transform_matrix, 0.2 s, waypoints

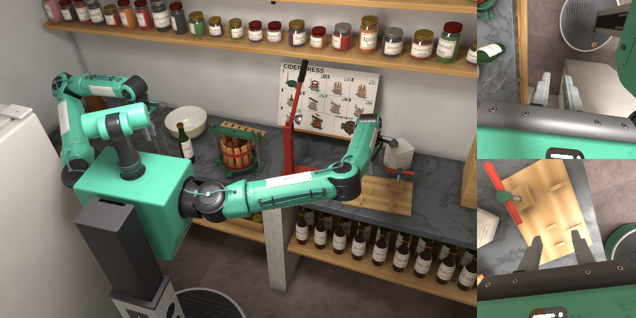R 561 -709 169, -6 -19 -98, -97 25 1, 47. L 318 100 401, 0 -2 -100, -99 14 0, 21. Base. Camera -681 -702 1341, 67 31 -67, 32 -94 -11
right matrix: -0.243 -0.968 -0.061 0.561 -0.948 0.251 -0.195 -0.709 0.204 0.011 -0.979 0.169; gripper: 0.047
left matrix: -0.139 -0.990 -0.003 0.318 -0.990 0.139 -0.017 0.100 0.018 0.001 -1.000 0.401; gripper: 0.021
base: 0.000 0.000 0.000

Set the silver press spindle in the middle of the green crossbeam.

right matrix: -0.243 -0.969 -0.054 0.593 -0.947 0.249 -0.204 -0.760 0.211 0.002 -0.978 0.157
left matrix: -0.139 -0.990 -0.005 0.318 -0.990 0.139 -0.018 0.100 0.018 0.002 -1.000 0.400
